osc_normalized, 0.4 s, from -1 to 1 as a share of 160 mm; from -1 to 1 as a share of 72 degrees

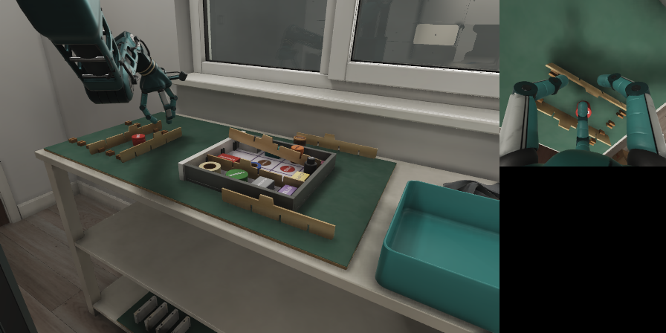R 370 501 103, 14 -8 -99, -87 -49 -9, 54, tips 0 -35 152, 31 18 152, -30 18 152. Base. Camera 58 -484 407, 49 75 -43, 84 -54 1

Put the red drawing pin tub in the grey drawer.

[-0.417, 0.246, -0.020, -0.014, -0.023, 0.175, 0.27, 0.000, 0.000, 0.000, 0.000, 0.000, 0.000, 0.000, 0.000, 0.000, 0.000, 0.000, 0.000]
